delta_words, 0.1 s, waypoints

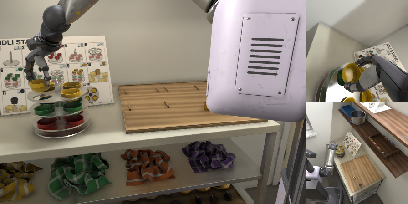R -336 208 726, 0 100 0, -86 0 51, 55, tips 13 6 104, 20 74 105, 5 73 105, -8 34 52. Base. Camera 384, 0 35 94, 100 0 0

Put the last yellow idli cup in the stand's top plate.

R down 2 away 1 tipaway 0 close 16t500504500i500499500m500497499r500500500 B500500500
